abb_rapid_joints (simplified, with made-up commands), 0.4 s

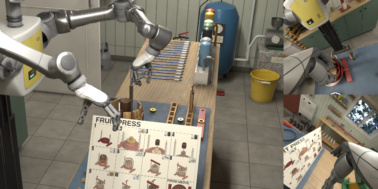R joints -5 134 -4 129 85 -28 57, 537 -426 362, 0 0 -100, 100 0 0, 104, tips 9 -10 133, 25 112 135, 7 113 135, -11 113 131. L joints 92 45 -76 92 126 -94 -94, 594 104 282, 17 9 -98, 93 31 19, 22, tips 15 -30 134, 25 -68 135, 7 -68 135, -11 -44 71. Torso joints 833. Base. Camera 898 -1660 1110, -15 88 -45, 98 18 2
T_ROB_R: MoveAbsJ [-5.4,134.0,-4.1,129.4,85.1,-28.2,57.1], v10, fine, tool0;
T_ROB_R: g_MoveTo 103.7;
T_ROB_R: Set_thumb [8.8,-10.0,133.1];
T_ROB_R: Set_index [24.9,112.2,134.9];
T_ROB_R: Set_middle [6.5,112.7,135.3];
T_ROB_R: Set_ring [-11.4,113.1,131.3];
T_ROB_L: MoveAbsJ [92.4,44.8,-75.6,91.9,125.7,-93.9,-94.0], v10, fine, tool0;
T_ROB_L: g_MoveTo 21.8;
T_ROB_L: Set_thumb [15.2,-30.1,134.3];
T_ROB_L: Set_index [24.7,-68.0,135.2];
T_ROB_L: Set_middle [6.6,-68.3,135.1];
T_ROB_L: Set_ring [-10.8,-43.7,71.0];
Set_torso [833.2];
Set_base [0.0,0.0,0.0];

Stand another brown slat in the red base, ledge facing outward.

T_ROB_R: MoveAbsJ [-5.4,134.0,-4.1,129.4,85.0,-28.2,57.1], v10, fine, tool0;
T_ROB_L: MoveAbsJ [90.9,50.7,-78.1,83.8,125.7,-81.5,-70.2], v200, fine, tool0;
T_ROB_L: g_MoveTo 22.0;
T_ROB_L: Set_thumb [15.4,-30.3,134.3];
T_ROB_L: Set_index [24.3,-67.8,135.7];
T_ROB_L: Set_ring [-10.8,-43.6,70.5];
Set_base [0.1,-0.1,0.0];
